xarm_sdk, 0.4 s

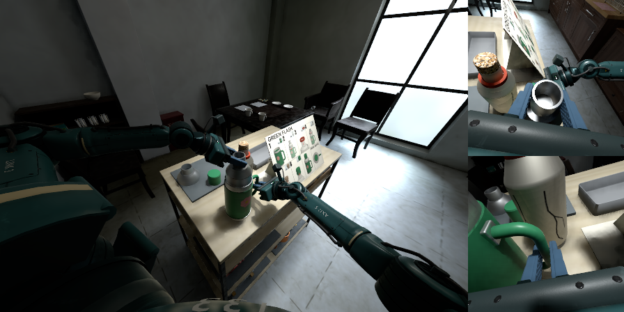R 564 235 947, 26 83 -49, 95 -30 -1, 13. L 474 264 1131, 63 -52 -57, -64 -77 -1, 44. Base. Head 33 35. Camera 103 48 1446, 69 45 -58, 55 -84 0
right.set_servo_cartesian([564.0, 235.5, 946.9, -179.2, -60.5, 71.7])
right.set_gripper_position(104)
left.set_servo_cartesian([473.9, 264.3, 1131.1, -179.2, -55.2, -40.6])
left.set_gripper_position(337)
base.move(0.0, 0.0, 0.0)
head.move(33.1, 35.1)

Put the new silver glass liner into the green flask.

right.set_servo_cartesian([563.4, 235.6, 946.9, -179.1, -60.5, 71.8])
right.set_gripper_position(2)
left.set_servo_cartesian([473.5, 265.5, 1090.1, -178.7, -55.1, -41.0])
left.set_gripper_position(260)
base.move(-0.1, 0.2, 0.0)
